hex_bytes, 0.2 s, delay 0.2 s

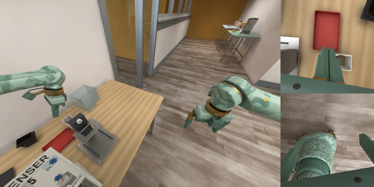R 267 388 214, 0 100 0, 99 0 -15, 110. L -443 404 296, -26 91 -34, -80 0 60, 0. Base. Camera 611, 0 66 75, 100 0 0

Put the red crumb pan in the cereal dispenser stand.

8008008008008008000008E988C8F48177E47B8370800800800
